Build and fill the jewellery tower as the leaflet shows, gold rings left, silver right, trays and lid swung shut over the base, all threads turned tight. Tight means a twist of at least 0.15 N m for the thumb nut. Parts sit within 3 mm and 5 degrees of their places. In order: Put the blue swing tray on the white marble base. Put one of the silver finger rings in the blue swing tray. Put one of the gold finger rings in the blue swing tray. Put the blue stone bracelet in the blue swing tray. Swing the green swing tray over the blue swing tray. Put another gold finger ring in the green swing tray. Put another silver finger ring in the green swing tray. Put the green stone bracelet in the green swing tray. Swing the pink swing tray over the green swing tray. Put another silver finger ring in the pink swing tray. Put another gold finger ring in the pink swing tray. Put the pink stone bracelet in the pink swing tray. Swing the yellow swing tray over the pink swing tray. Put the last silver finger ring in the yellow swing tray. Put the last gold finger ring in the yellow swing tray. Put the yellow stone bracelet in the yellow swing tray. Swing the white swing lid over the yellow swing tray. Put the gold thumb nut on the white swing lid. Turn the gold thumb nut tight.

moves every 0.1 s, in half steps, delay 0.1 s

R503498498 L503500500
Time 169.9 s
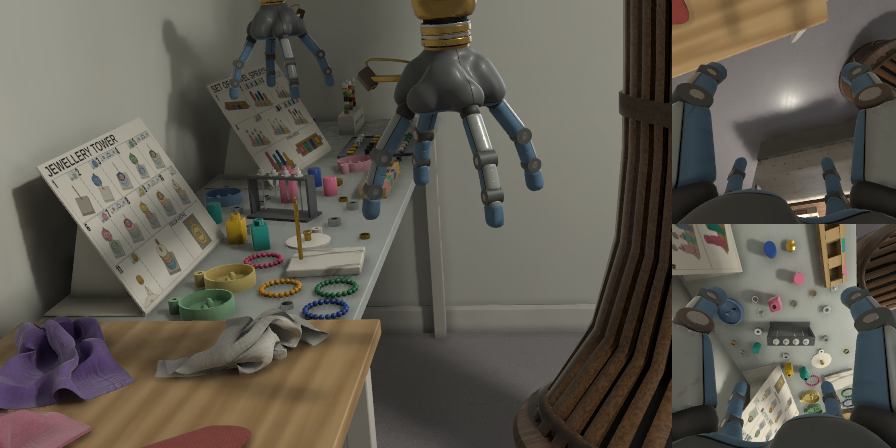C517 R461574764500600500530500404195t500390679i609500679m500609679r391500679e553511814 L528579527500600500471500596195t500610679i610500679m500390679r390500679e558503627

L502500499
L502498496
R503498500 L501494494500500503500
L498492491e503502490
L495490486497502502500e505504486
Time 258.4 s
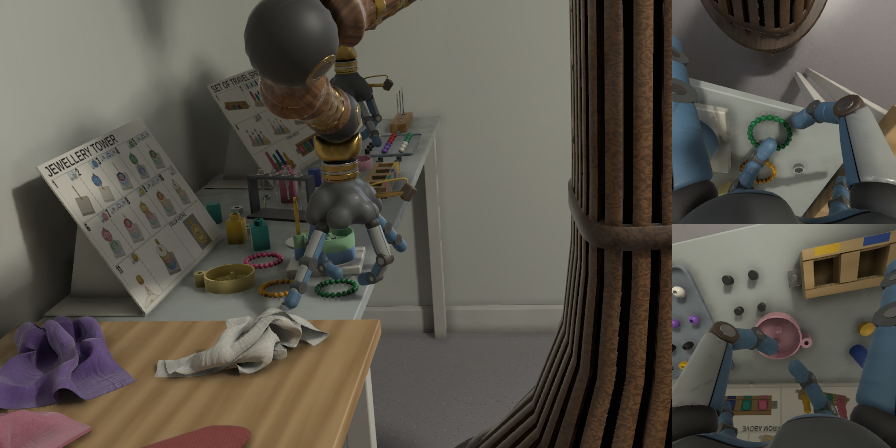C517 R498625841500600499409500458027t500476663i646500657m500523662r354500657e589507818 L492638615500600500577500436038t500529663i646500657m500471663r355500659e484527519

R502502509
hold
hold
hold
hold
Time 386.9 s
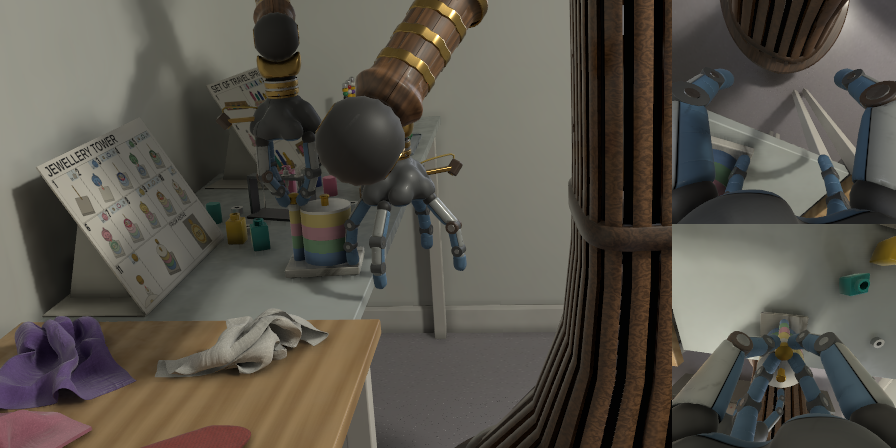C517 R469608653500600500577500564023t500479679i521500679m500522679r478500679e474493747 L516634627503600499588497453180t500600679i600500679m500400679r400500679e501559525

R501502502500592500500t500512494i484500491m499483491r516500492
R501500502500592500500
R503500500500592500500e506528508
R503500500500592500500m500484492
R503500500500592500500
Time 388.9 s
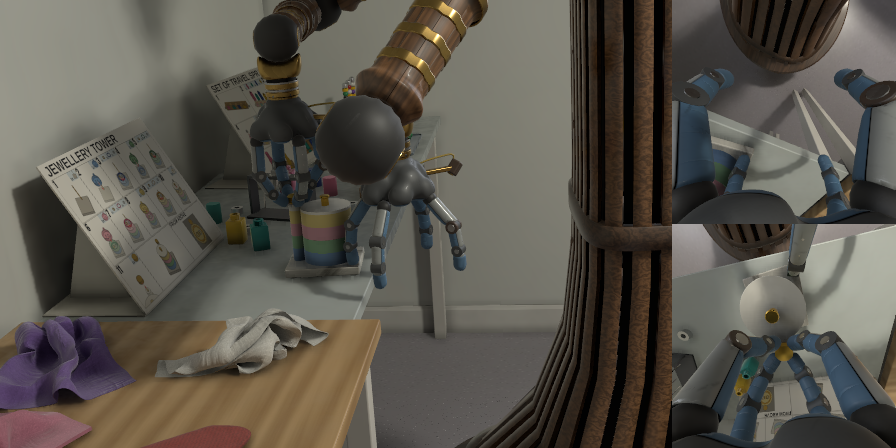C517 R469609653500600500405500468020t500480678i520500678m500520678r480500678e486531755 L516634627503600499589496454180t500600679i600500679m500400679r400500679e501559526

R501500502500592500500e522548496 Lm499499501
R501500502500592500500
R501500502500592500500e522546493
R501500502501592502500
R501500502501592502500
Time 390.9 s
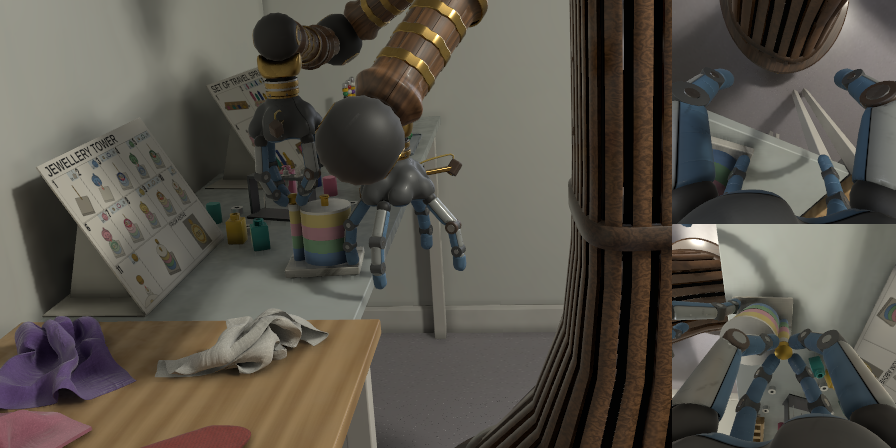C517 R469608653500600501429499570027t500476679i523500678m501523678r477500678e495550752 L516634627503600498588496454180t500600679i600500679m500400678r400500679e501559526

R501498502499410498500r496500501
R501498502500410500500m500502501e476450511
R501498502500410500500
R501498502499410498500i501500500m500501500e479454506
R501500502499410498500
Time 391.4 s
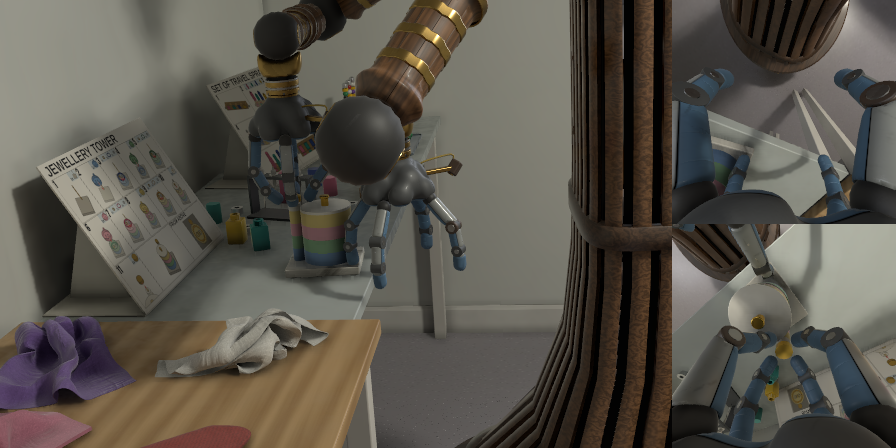C517 R469608653500600500401500483036t500472679i527500678m500528679r472500679e487534755 L516634627503600499589496454180t500600679i600500679m500400679r400500679e501559526

R501498502500412500500e481456502 Lm499500501
R503498500500412500500
R502498499499410498500e484458499
R501500502499410498500
R500498503500410500500e485458497
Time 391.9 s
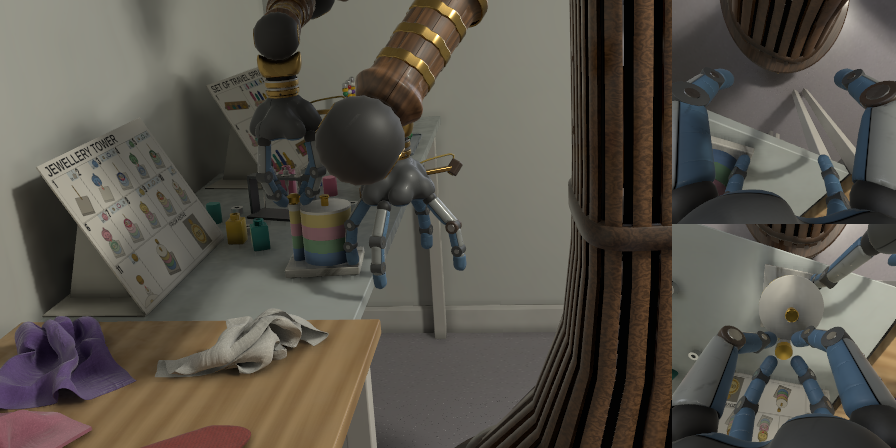C517 R469608653500600500448500415036t500472679i528500678m500528678r472500679e483523755 L516634627503600499588496454180t500600679i600500679m500400679r400500679e501559526

R501498502500410500500
R503498500500410500500
R503500500500410500500e487462493
R501498502500410500500
R501498502500412500500 Lm500499500
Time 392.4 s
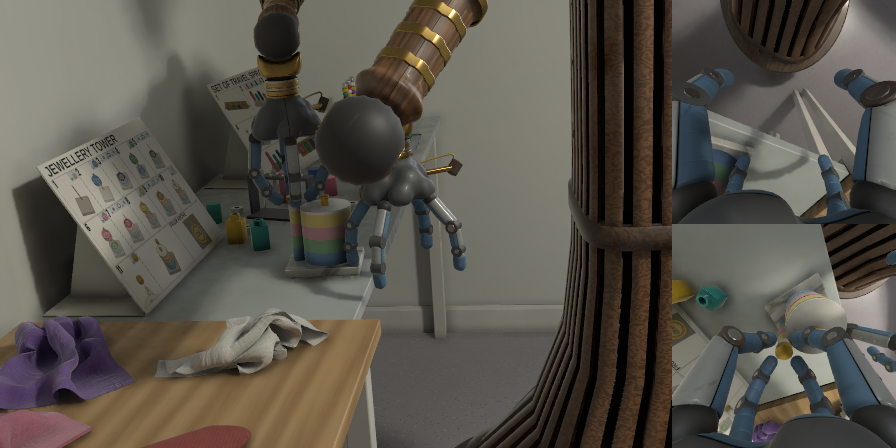C517 R469608653500600500523500403036t500472679i528500678m500528678r472500679e479514753 L516634627503600499588497454180t500600679i600500679m500400679r400500679e501559526

R503500500499412498500e491468494
R503500500499420498500
R501498502500434500500
R501498502500462500500
R501498502500488500500
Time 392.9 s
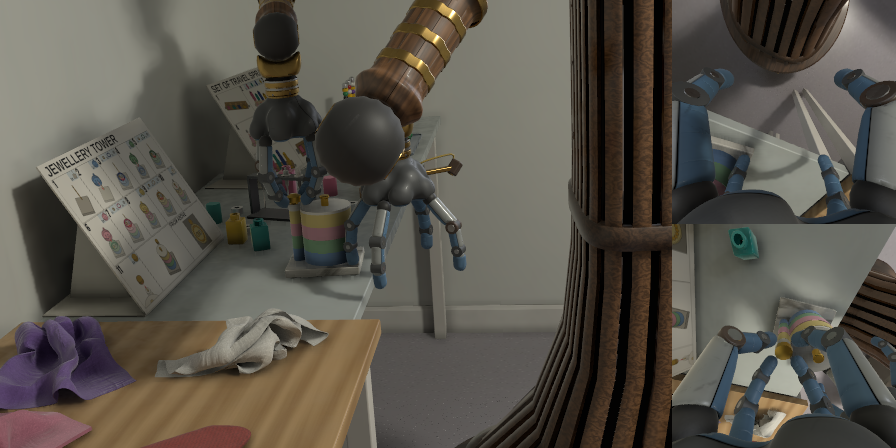C517 R469608653500600500581500441036t500472679i528500678m500528678r472500679e477506752 L516634627503600499588496454180t500600679i600500679m500400679r400500679e501559525

hold
hold
R500500500498508501500t500503500i498500500m500498500r503500500
R500502500498518501500t500508500i493500500m500492500r509500500
R503502500500538500500t500512500i489500500m500489500r512500500e502510499 Lm500500501
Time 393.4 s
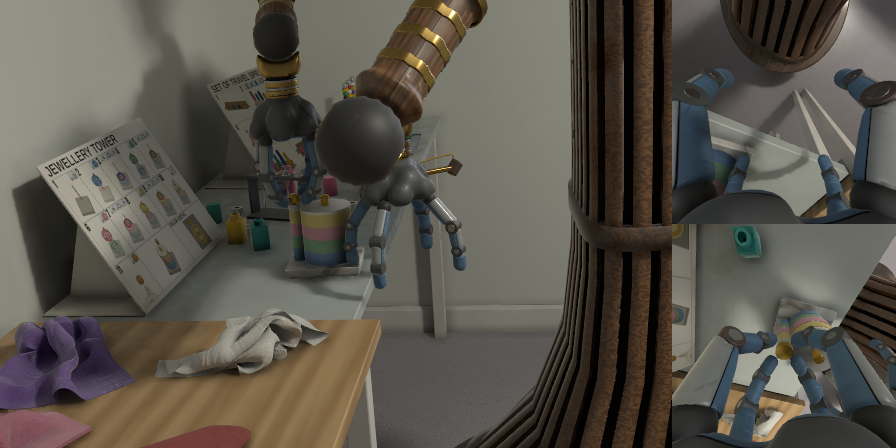C517 R469608653500600500580500440034t500474679i527500678m500527679r473500679e477506752 L516634627503600499588496454180t500600679i600500679m500400679r400500679e501559526

R503500500500554500500t500505500i490500500m500490500r506500499
R501502502500562500500i499500500m500499500
R502504503500564500500t500506496i493501495m498493495r508499495
R501502502500564500500t500510494i487501491m498487491r515499492e507526502
R503500500500564500500t500513493i483501490m498482490r519498490
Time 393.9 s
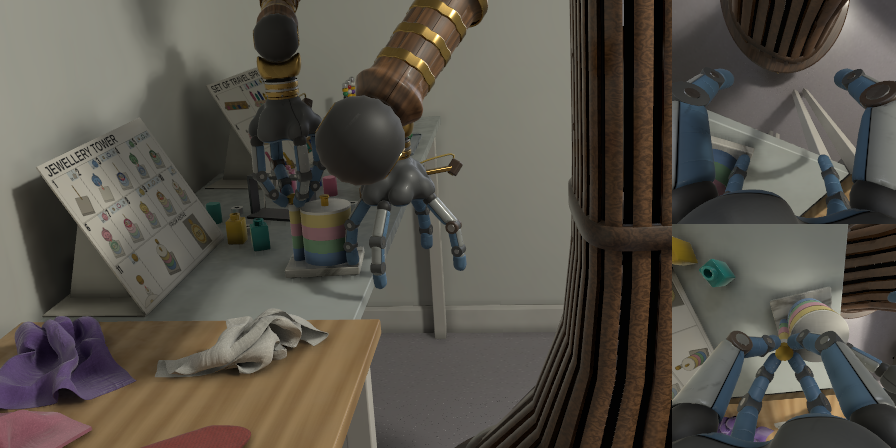C517 R469609653500600500533500406020t500481678i520499678m501520678r480501679e479513753 L516634627503600499589497454180t500600679i600500679m500400679r400500679e501559525

R503500500500562500500
R503498500500562500500t500511494i485502491m497484491r517497491e507522502
R503498500500564500500 L502510499m500499500
R503498500500562500500i485503492
R503498500500554500500
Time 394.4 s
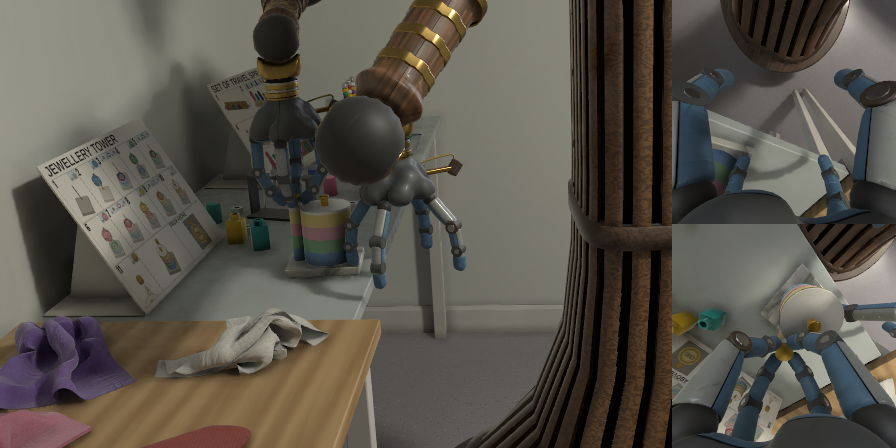C517 R469609653500600500479500402019t500481678i520499678m502520678r481501678e481518754 L516634627503600499589497454180t500600679i600500679m500400679r400500679e501559525

R503498500500542500500
R503498500500524500500
Ri485504492m496484491r516495491
hold
hold
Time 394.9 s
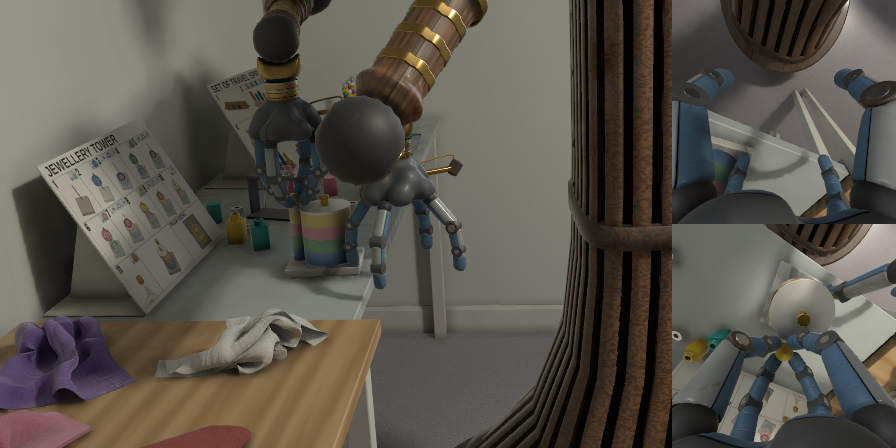C517 R469609653500600500455500411019t500481678i520499678m502520678r481501678e482523755 L516634627503600499589497454180t500600679i600500679m500400679r400500679e501559525

hold
hold
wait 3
R503498500500526500500e503506500
R502498499500550500500i485505492m495484491r516494491
R502498499500552500500
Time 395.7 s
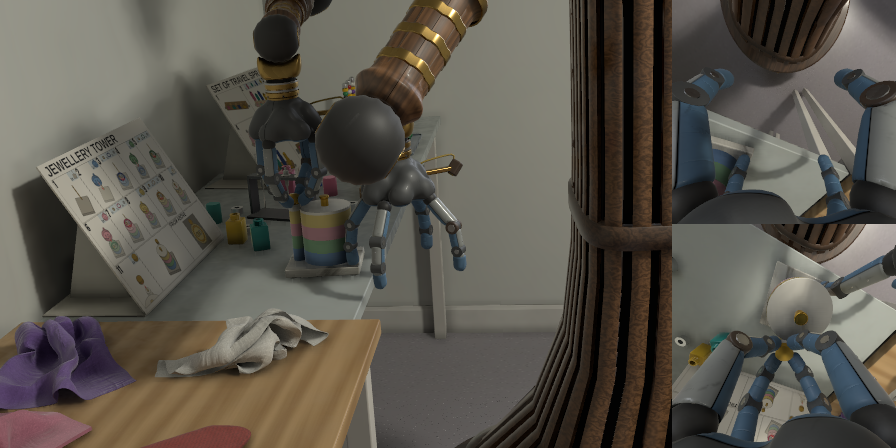C517 R469609653500600501440500420019t500481678i520499678m501520678r481501678e483524755 L516634627503600499589497454180t500600679i600500679m500400679r400500679e501559525

R503498500498542501500
R503498500498524501500
R502498499500510500500
hold
hold
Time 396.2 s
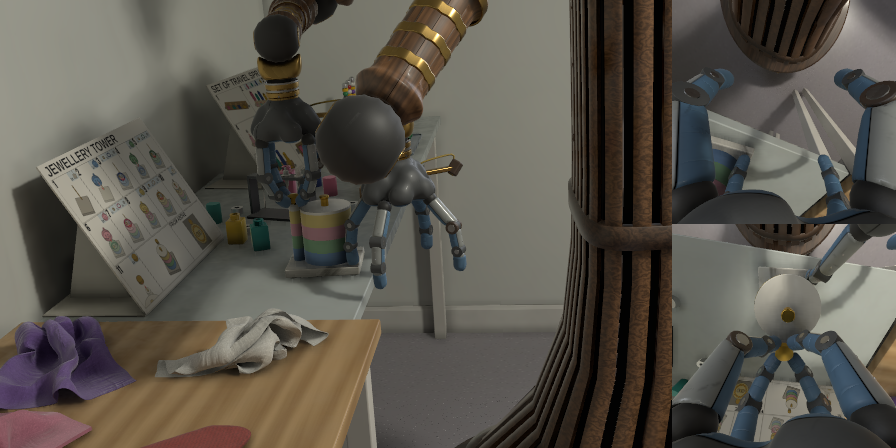C517 R469609653500600501426500433019t500481678i520499678m501520678r481500678e484528755 L516634627503600499589497454180t500600679i600500679m500400679r400500679e501559525

R502498499498520501500e502504503
R502498499498538501500
R502498499499538498500 Lm500499500
R500498500499530498500
R502498499500518500500
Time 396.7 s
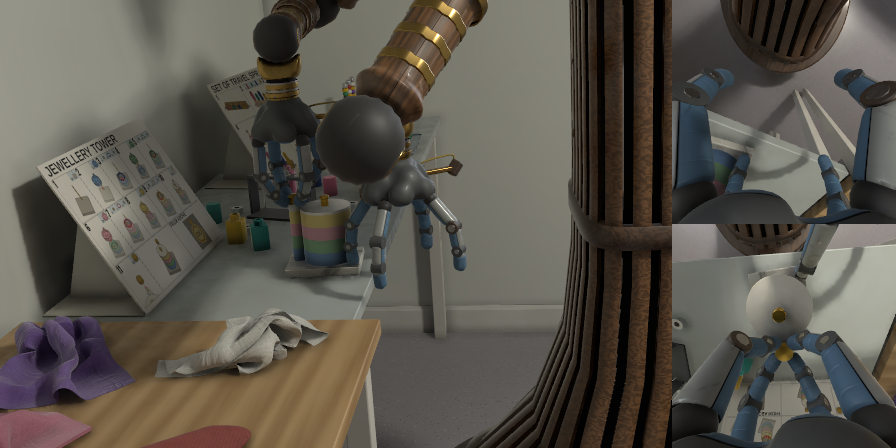C517 R469609653500600500412500453019t500481678i520499678m501520678r481501678e486531755 L516634627503600499589497454180t500600679i600500679m500400679r400500679e501559525

Ri485506491m494484491r516493491
hold
hold
R502498499498520501500
R500498500498538501500e507514502
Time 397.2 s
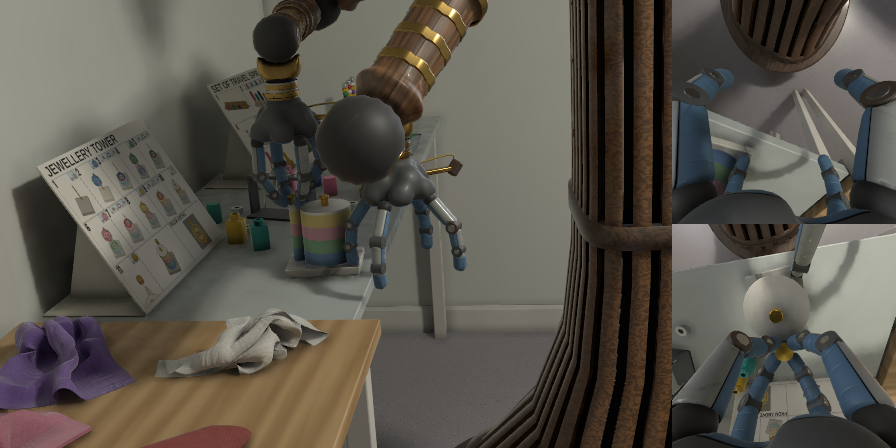C517 R469609653500600500408500460019t500481678i520499677m501520678r481500678e486532755 L516634627503600499589497454180t500600679i600500679m500400679r400500679e501559525

R500498500500538500500
R500498500500528500500
R500498500500516500500
hold
hold
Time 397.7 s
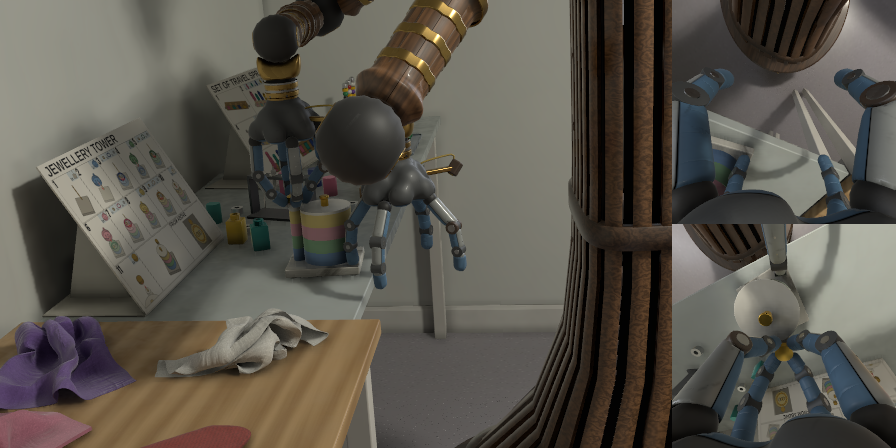C517 R469609653500600501402501480019t500481678i520499678m501520678r481500678e487534755 L516634627503600499589497454180t500600679i600500679m500400679r400500679e501559525

R502498499498494501500 L493496488
R502496499498486501500 L487480473
R500496500500484500500t500512493i486507492r516492491 L474460449498500497500m500501500
R502494499500488500500 L463448425
R502494499498494501500 L454448407501500502500
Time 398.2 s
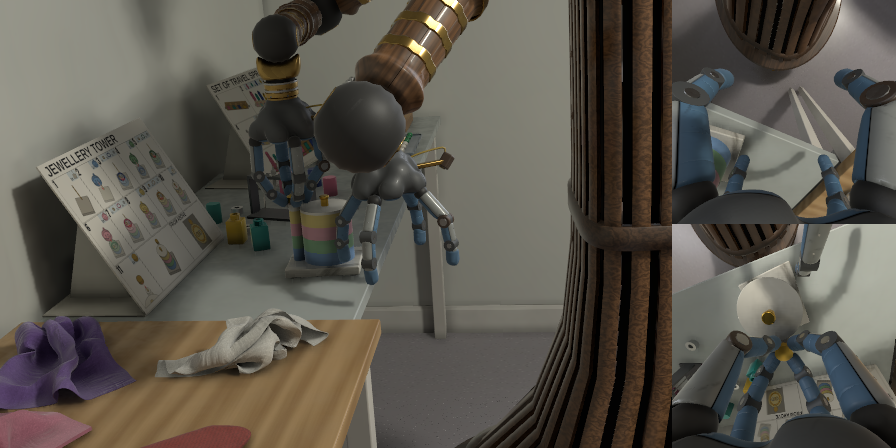C517 R469609653501600500404501471019t500480678i520501678m499519678r481499679e487533755 L512628619504600498588495454181t500600679i600500679m500400679r400500679e502554520

Ri486504492r517495491 L449454400502500503500
Ri487502493 L448458399501500504500
R501496502500500500500 L450460405
L458466419500498503500
L467472434
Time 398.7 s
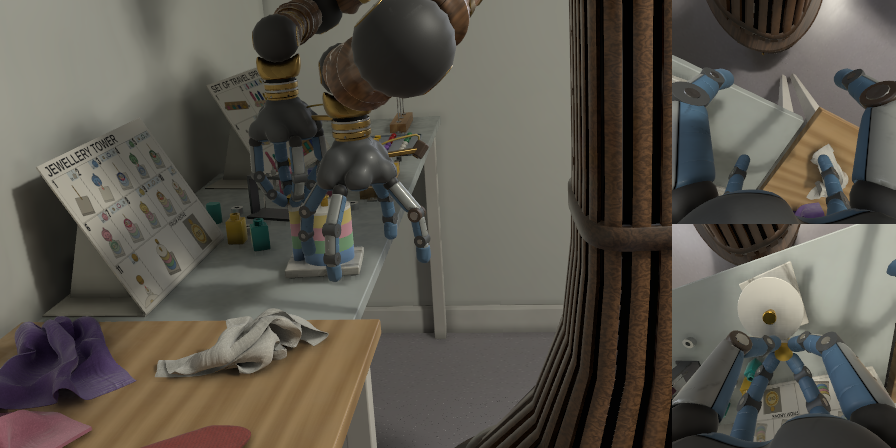C517 R469609653500600500405500468019t500480678i519502677m499519678r480499679e487533755 L497616590502600499589498454180t500600679i600500679m500400679r400500679e518525492

L476480455501500502500
Ri487501493m497485491r517496490 L485488474
L494496489500500503500
L500498497
Ri487500493m498485491r517497491
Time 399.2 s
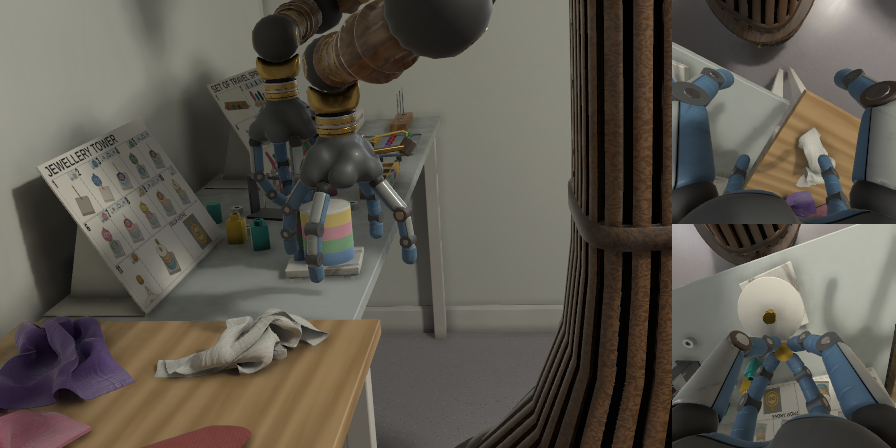C517 R469609653500600500405500468019t500480678i519502677m499519678r480499679e487533755 L493613583500600500589500454180t500600679i600500679m500400679r400500679e524518487

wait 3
R503494500
R503492500i487499493r517497491
hold
hold
R501496502t500510495i490499495m498489494r513498493
Rt500503498i497500498m499496498r505499498
Rt500499500i501500500m500501500r499500500
Rt500499500i501500500m500501500r499500500
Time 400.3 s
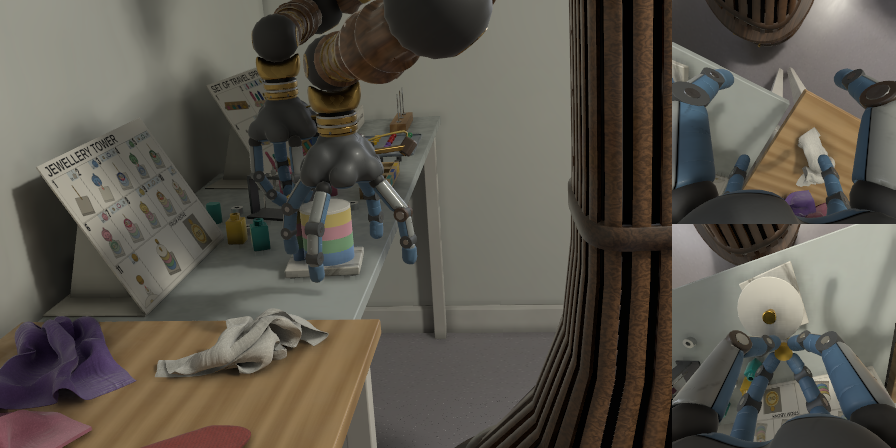C517 R469608653500600500405500469022t500479679i521501678m499520678r479499679e487533755 L493613583500600500589500454180t500600679i600500679m500400679r400500679e524518487

R504496502t500499500i501500500m500502500r498500500
R504496502t500498499i502500499m500502499r498500499
R502494503t500494499i506500499m500506499r494500499
R501490502t500490500i511500501m500512500r490500500
R504476502m501509501r491501500
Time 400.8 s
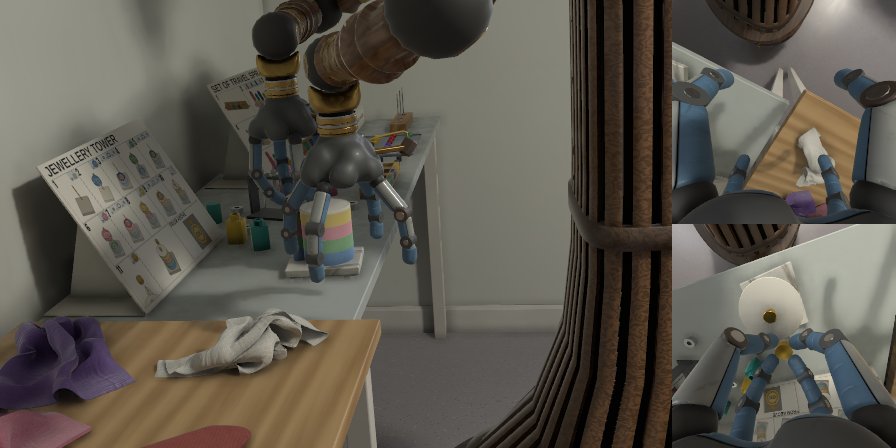C517 R469607653500600500405500469031t500474678i525501677m499525677r475499678e487533755 L493613583500600500589500454180t500600679i600500679m500400679r400500679e524518487

R506460505i506499501e492478503
R523448520e499472518
R542444538e512476539
R561444557e525480556
R570448565e533480563
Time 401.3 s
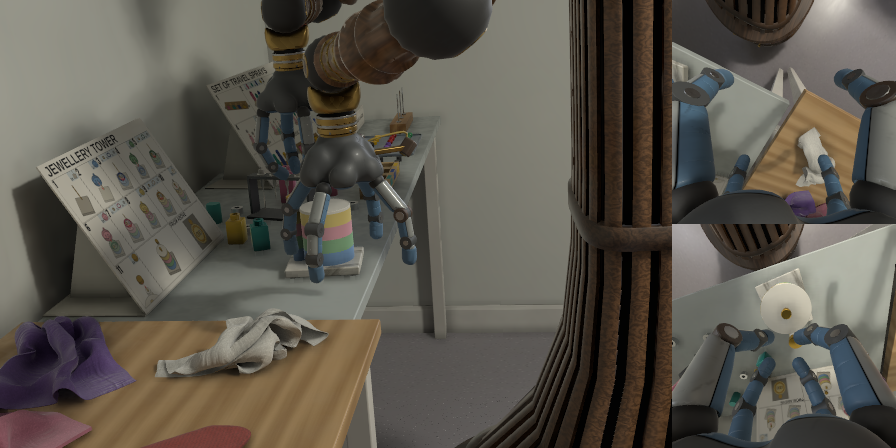C517 R475595658500600500405500469045t500468679i533500678m500532678r467500679e487528760 L493613583500600500589500454180t500600679i600500679m500400679r400500679e524518487

R566456560
R552464548
R534476532
R522486519
R512494509
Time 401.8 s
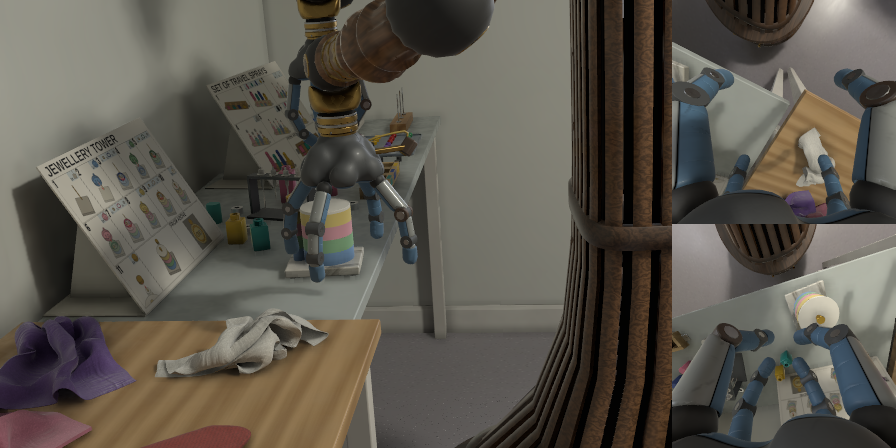C517 R489585671500600499405500469045t500467679i533500678m500532678r467500679e495523775 L493613583500600500589500454180t500600679i600500679m500400679r400500679e524518487

R504498505
hold
hold
hold
hold
